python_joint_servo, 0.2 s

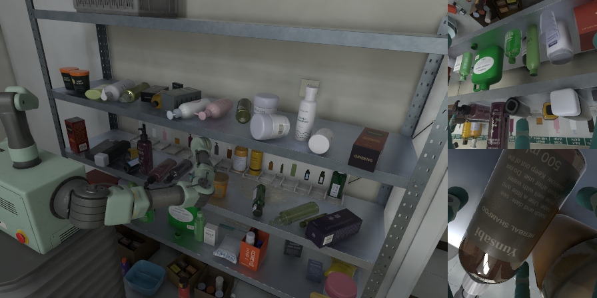R joints 72 29 -61 71 97 -110 148, 662 -222 1013, 25 4 -97, 21 -98 2, 117, tips 0 -67 147, 58 33 147, -57 33 147. L joints -47 66 49 139 102 -83 -34, 327 395 1026, 46 -25 -85, 2 96 -27, 142, tips 0 82 147, 71 -41 147, -71 -41 147. Torso joints 454. Base. Camera -340 -785 1766, 81 38 -44, 45 -89 5
right.servo_j([1.258, 0.499, -1.057, 1.240, 1.690, -1.921, 2.591])
right.gripper.move(0.117)
right.move_thumb(0.000, -0.067, 0.147)
right.move_index(0.058, 0.033, 0.147)
right.move_middle(-0.057, 0.033, 0.147)
left.servo_j([-0.819, 1.152, 0.859, 2.418, 1.776, -1.448, -0.593])
left.gripper.move(0.142)
left.move_thumb(0.000, 0.082, 0.147)
left.move_index(0.071, -0.041, 0.147)
left.move_middle(-0.071, -0.041, 0.147)
torso.move(0.454)
base.move(0.000, 0.000, 0.000)

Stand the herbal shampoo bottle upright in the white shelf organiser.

right.servo_j([1.259, 0.488, -1.050, 1.197, 1.703, -1.916, 2.572])
right.move_index(0.057, 0.033, 0.146)
